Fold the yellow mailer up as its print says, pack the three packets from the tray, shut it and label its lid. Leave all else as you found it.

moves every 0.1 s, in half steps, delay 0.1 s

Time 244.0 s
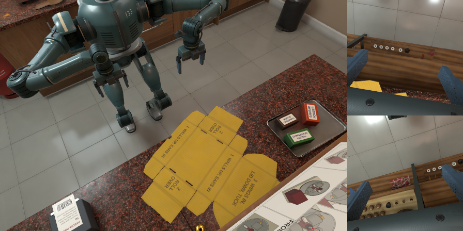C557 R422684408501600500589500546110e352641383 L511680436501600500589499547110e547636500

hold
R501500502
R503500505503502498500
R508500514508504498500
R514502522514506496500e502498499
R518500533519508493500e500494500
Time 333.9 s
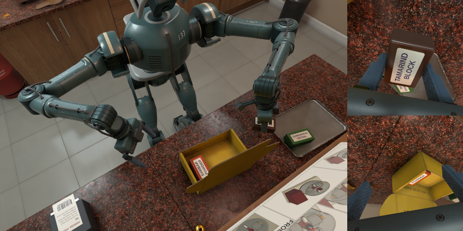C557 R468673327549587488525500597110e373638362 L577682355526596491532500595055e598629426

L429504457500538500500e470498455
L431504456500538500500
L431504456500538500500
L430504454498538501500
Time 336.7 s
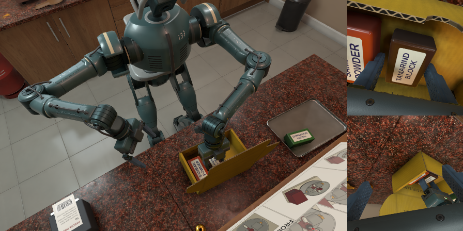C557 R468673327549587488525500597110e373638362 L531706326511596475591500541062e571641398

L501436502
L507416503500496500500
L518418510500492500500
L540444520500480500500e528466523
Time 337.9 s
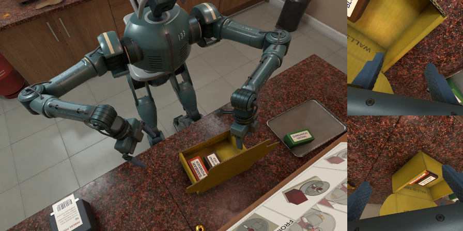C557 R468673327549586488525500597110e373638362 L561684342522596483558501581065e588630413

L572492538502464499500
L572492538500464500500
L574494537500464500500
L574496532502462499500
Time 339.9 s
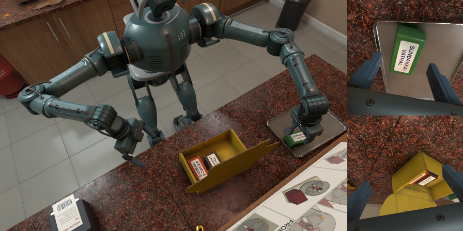C557 R468673327549587488525500597110e373638362 L618692351527596507474500597071e595635421

L524544509
L517538504
L511538503
L509534504
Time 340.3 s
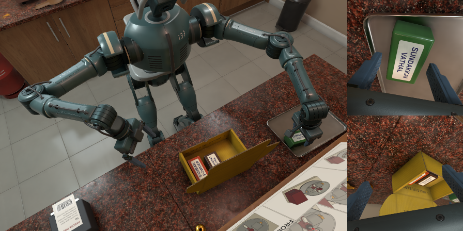C557 R468673327549587488525500597110e373638362 L623701352527596507476500597071e597640422

L506522501
hold
hold
L500498500500500500479
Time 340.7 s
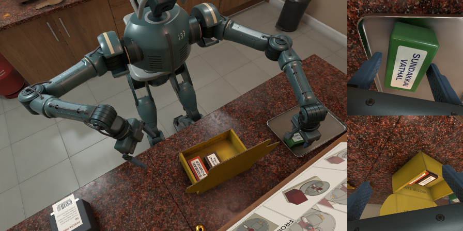C557 R468673327549587488525500597110e373638362 L624705353527596507476500597071e597642422

hold
L500500500
hold
hold
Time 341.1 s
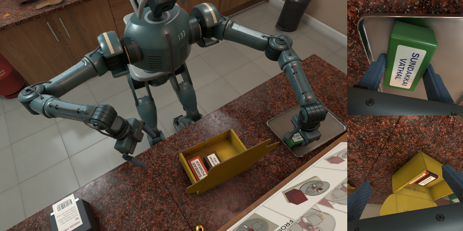C557 R468673327549587488525500597110e373638362 L624705353527596507476500597054e597642422

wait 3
L498454501e502474503
L494412501500502500500e504454510
L474410504500512500500e508456516
L453440508500522500500e512468523
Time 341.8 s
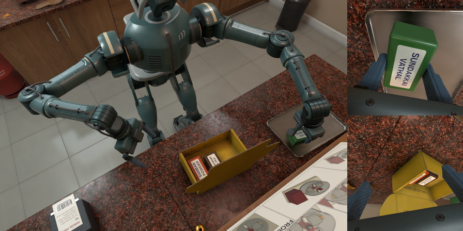C557 R468672327549587488525500597110e373638362 L623695353527596506476500597054e597637423

L437462508500530500500
L428474509500536500500
L424482509500538500500
L422484510501538502500
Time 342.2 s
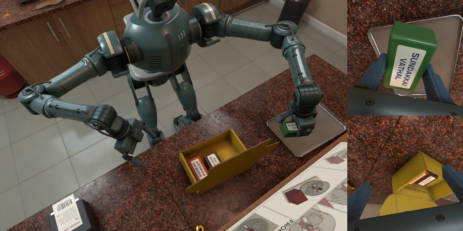C557 R468673327549587488525500597110e373638362 L609685355528596499501501600054e600632430

L424486507501538502500
L423488501500538500500e498486501
L424492491500538500500
L426494482500538500500
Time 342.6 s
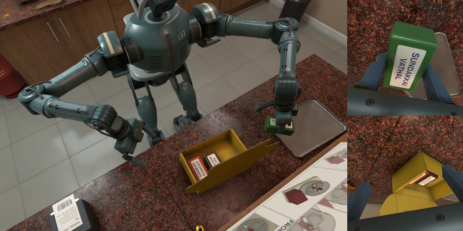C557 R468673327549587488525500597110e373638362 L594683356527596492526500597054e601630432

L428498474501538502500
L429502469500538500500
L430504463500538500500
L429504461500538500500
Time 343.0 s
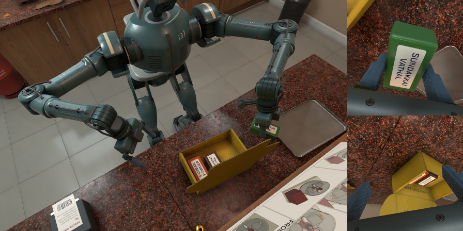C557 R468673327549587488525500597110e373638362 L576682349523596485555500583054e596630424

L429504461500536500500e470494460
L429502461498536501500
L431502460498538501500
L432504462500538500500
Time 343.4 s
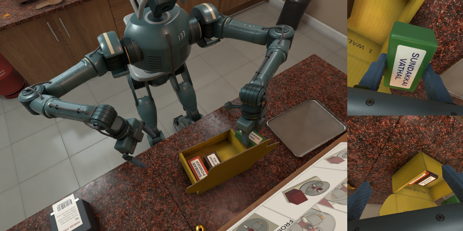C557 R468673327549587488525500597110e373638362 L563683342519596480574500567054e592629417

L431504460500538500500
L436502464500536500500
L460502477498522501500
L486500492
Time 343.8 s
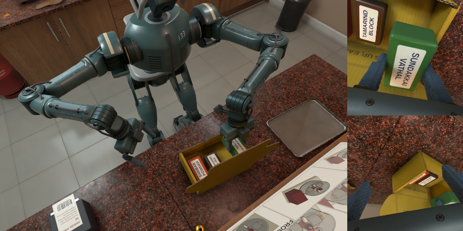C557 R468673327549587488525500597110e373638362 L547684333512596475591500542054e583631408

hold
hold
hold
hold
hold
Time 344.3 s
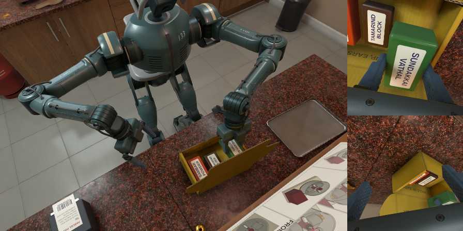C557 R468673327549587488525500597110e373638362 L546684332511596475591500541054e583631408

hold
L501500502
hold
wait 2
L502538499e501512497
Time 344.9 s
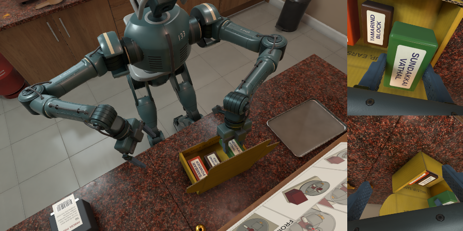C557 R468673327549587488525500597110e373638362 L546684333511596475591500541054e584631408

L502574499e499526494
L499580498
L497564499500500500500
L498550501
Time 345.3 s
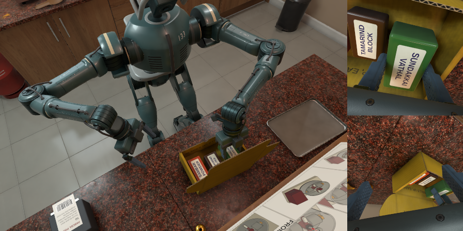C557 R468673327549587488525500597110e373639362 L547698332511596475591500541054e584636407

L500542500500500500510
L500524500500500500508
hold
hold
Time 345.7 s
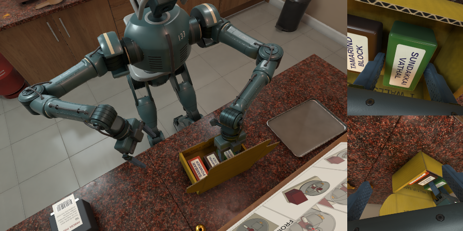C557 R468672327549587488525500597110e373638362 L547705333511596475591500541062e583641407

L500494500
L497464499
L497432499500500500503
L504410502497502499500e506452510
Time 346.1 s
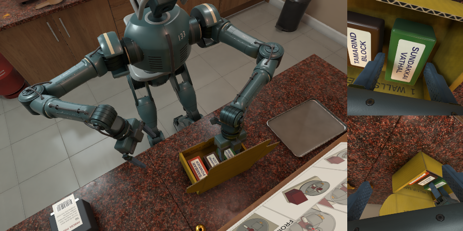C557 R468673327549587488525500597110e373638362 L546700332511596475591500541062e583639407

L513408506493506497514
L527420514483512496500
L539438521474518495514
L545446524470520493500
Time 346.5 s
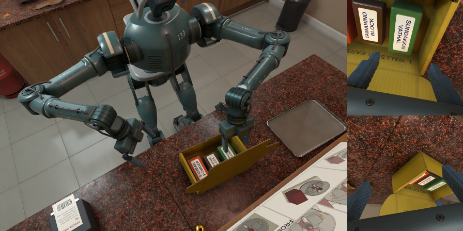C557 R468673327549586488525500597110e373638362 L550682334511593465594502535080e587630412

L547448523469520491514
L546450521469522491500
R505498497 L543456513470522493514
R531494486497512495500 L537470484470520493500e527510551
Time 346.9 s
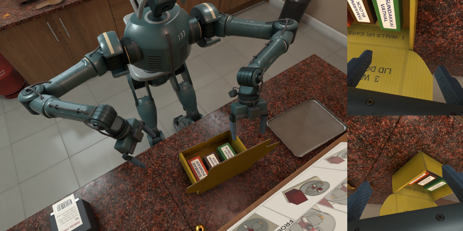C557 R468673327549586488525500597110e373638362 L560671339509582443598502519102e599629428

R558488472494524490500 L527486460471518492500e513512525
R570488464493528488500 L515496467482512494500
R571486463493528488500 L507500489
R570484464493528488500e555486464
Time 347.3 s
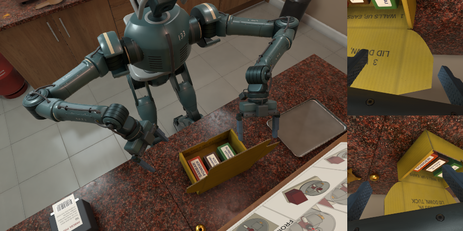C557 R480670320551582476540501591110e380637356 L565667334505571430600500507110e603631435

R570486464493528488500e553482468
R571484463492528486500e560488468
R569486463493530488500
R561490453494530487500
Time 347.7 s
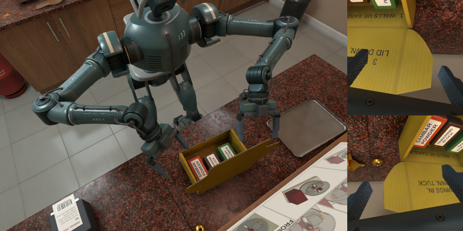C557 R495667312552576461559502581110e392634349 L565668334506571430600500508110e603631436

R549496446494526487500
R527500464495516491500
hold
hold
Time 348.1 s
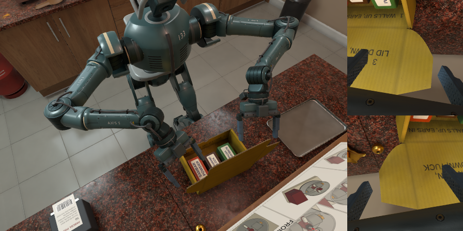C557 R504666304550571450571500570110e403635344 L565668334506571430600500508110e603631436

hold
R499500498
hold
R511500484 L506500480
R533500454500502500500 L518500445
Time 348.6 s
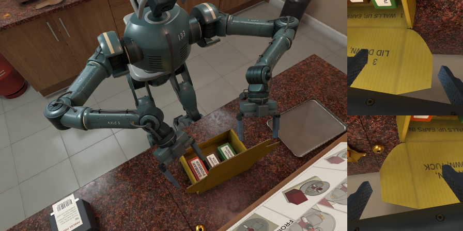C557 R504666303550570450571500570110e404635344 L566667333506571430600500508110e602632435

R544502454 L512502436500502500500
R541502487 L489502462
R523498519500500500486e515490498 L472498496498500501486
R501498532 L475498520
